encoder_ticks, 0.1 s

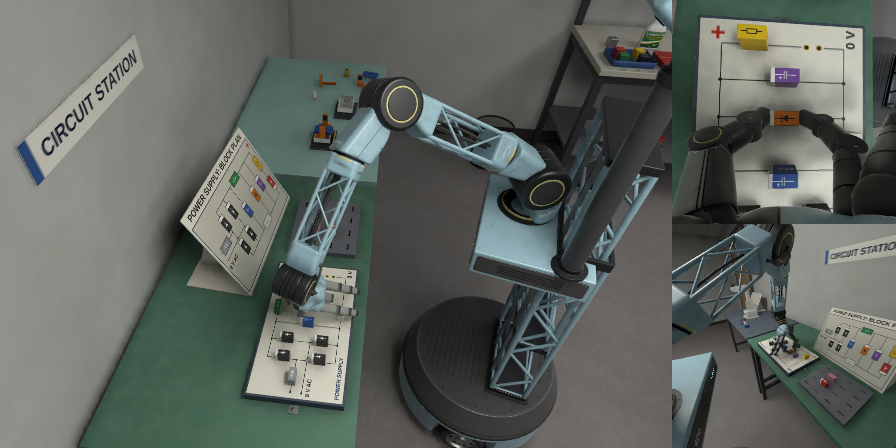R joints -25 56 34 93 127 -73 70, 570 391 35, 7 -51 -86, -98 -21 4, 29, tips 0 -27 175, 30 125 156, 0 25 177, -30 128 153. Torso joints 515. Camera 243 1141 1127, 23 -68 -70, -94 -35 2
1768,2688,2430,3104,3498,1214,2849,29,0,-27,175,30,125,156,0,25,177,-30,128,153,515

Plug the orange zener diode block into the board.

1769,2685,2430,3106,3499,1213,2850,14,0,-4,166,30,127,156,0,-11,161,-30,127,154,515
